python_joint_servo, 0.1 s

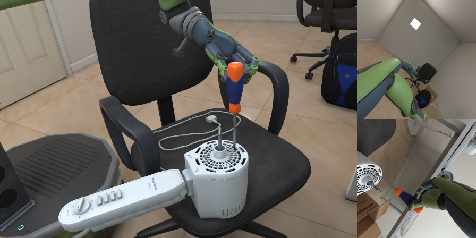R joints 92 60 25 113 32 -96 -110, 62 -773 769, -88 -44 -16, 47 -84 -26, 20, tips 27 49 145, 24 87 145, 6 82 147. L joints -21 51 0 139 -4 -83 56, 533 -87 1014, 38 -88 -27, -92 -36 -12, 118, tips 15 27 141, 23 -110 144, 6 -110 144. Torso joints 524. Camera -432 -980 987, 72 47 -52, 50 -86 -10
right.servo_j([1.609, 1.045, 0.430, 1.979, 0.564, -1.673, -1.925])
right.gripper.move(0.020)
right.move_thumb(0.027, 0.049, 0.145)
right.move_index(0.024, 0.087, 0.145)
right.move_middle(0.006, 0.082, 0.147)
left.servo_j([-0.361, 0.895, 0.007, 2.427, -0.074, -1.442, 0.972])
left.gripper.move(0.118)
left.move_thumb(0.015, 0.027, 0.141)
left.move_index(0.023, -0.110, 0.144)
left.move_middle(0.006, -0.110, 0.144)
torso.move(0.524)

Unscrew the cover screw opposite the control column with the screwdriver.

right.servo_j([1.608, 1.043, 0.425, 1.982, 0.563, -1.683, -1.923])
right.gripper.move(0.006)
right.move_thumb(0.028, 0.089, 0.131)
right.move_index(0.023, 0.063, 0.142)
right.move_middle(0.006, 0.066, 0.142)
